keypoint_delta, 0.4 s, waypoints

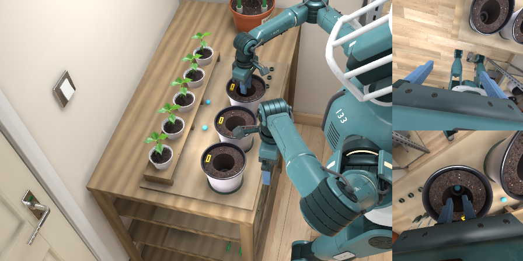R 57 1147 1106, -1 100 0, -53 0 -85, 23. L 97 985 662, 0 100 0, 30 0 95, 110. Base. Camera 2111, -9 78 62, 99 11 0

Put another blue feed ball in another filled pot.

R452458514467500515480499498 L500500500 B500500500
